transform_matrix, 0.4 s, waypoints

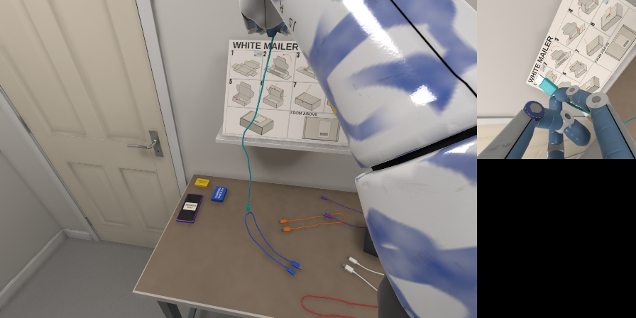R 494 177 687, 90 -9 -43, -42 4 -90, 12, tips 0 28 99, 5 4 143, -7 3 144. Base. Camera 25 167 720, 79 13 -60, 17 -99 0
matrix: -0.097 -0.424 0.901 0.494 -0.995 0.042 -0.087 0.177 -0.001 -0.905 -0.426 0.687; gripper: 0.012; thumb: 0.000 0.028 0.099; index: 0.005 0.004 0.143; middle: -0.007 0.003 0.144
base: 0.000 0.000 0.000

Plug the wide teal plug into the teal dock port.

matrix: -0.098 -0.417 0.904 0.494 -0.995 0.044 -0.088 0.179 -0.003 -0.908 -0.419 0.691; gripper: 0.000; index: 0.000 0.002 0.140; middle: -0.003 0.004 0.142
